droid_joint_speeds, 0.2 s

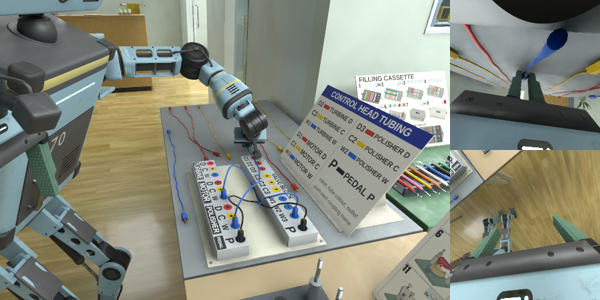R joints 159 85 -96 130 -61 115 -128, 299 -381 311, 0 0 -100, 0 -100 0, 110. L joints 118 32 -125 78 72 -94 -35, 556 402 22, -8 71 -70, -99 -10 1, 14. Torso joints 407. Base. Camera 545 -604 525, -7 88 -47, 100 8 1

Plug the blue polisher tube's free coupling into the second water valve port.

[0.00, 0.00, 0.00, 0.00, 0.00, 0.00, 0.00, 0.00, 0.29, 0.15, 0.25, 0.15, 0.20, -0.13, -0.19, 1.00, 0.000, 0.000, 0.000, 0.00]
